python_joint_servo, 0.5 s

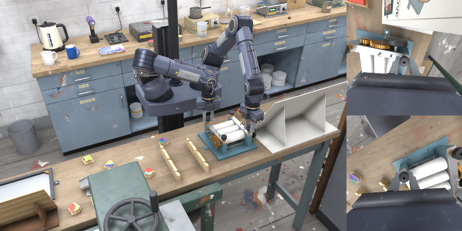R joints 2 54 47 108 -61 65 -79, 383 2 113, 0 0 -100, 35 94 0, 24. L joints -18 48 -14 84 -13 53 113, 540 140 113, 0 1 -100, 99 12 0, 24. Torso joints 584. Base. Camera 1437 -578 964, -77 29 -57, 38 92 -5
right.servo_j([0.033, 0.943, 0.827, 1.883, -1.071, 1.132, -1.381])
right.gripper.move(0.024)
left.servo_j([-0.314, 0.833, -0.240, 1.462, -0.221, 0.926, 1.975])
left.gripper.move(0.024)
torso.move(0.584)
base.move(0.000, 0.000, 0.000)

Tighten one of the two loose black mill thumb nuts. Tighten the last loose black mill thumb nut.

right.servo_j([-0.088, 0.860, 0.647, 1.885, -0.949, 1.016, -0.389])
right.gripper.move(0.000)
left.servo_j([-0.140, 0.816, 0.030, 1.468, -0.457, 0.962, 1.066])
left.gripper.move(0.000)
